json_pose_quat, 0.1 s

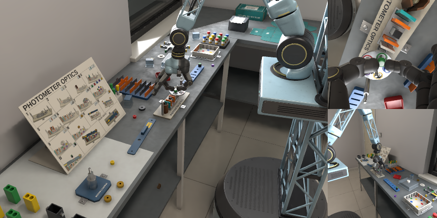R 551 0 65, 6 2 -100, 97 25 6, 8, tips 0 -18 158, 30 100 174, 0 14 160, -30 94 176. Base. Camera 255 1297 888, 22 -79 -58, -97 -25 -1
{"arm": {"position": [0.551, 0.000, 0.065], "rotation": [0.018, 0.610, 0.791, 0.025], "gripper": 0.008, "thumb": [0.000, -0.018, 0.158], "index": [0.030, 0.100, 0.174], "middle": [0.000, 0.014, 0.160], "ring": [-0.030, 0.094, 0.176]}, "base": [0.000, 0.000, 0.000]}

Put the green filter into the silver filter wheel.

{"arm": {"position": [0.551, 0.001, 0.061], "gripper": 0.000, "thumb": [0.000, -0.013, 0.156], "index": [0.030, 0.100, 0.175], "middle": [0.000, 0.005, 0.156], "ring": [-0.030, 0.095, 0.176]}}
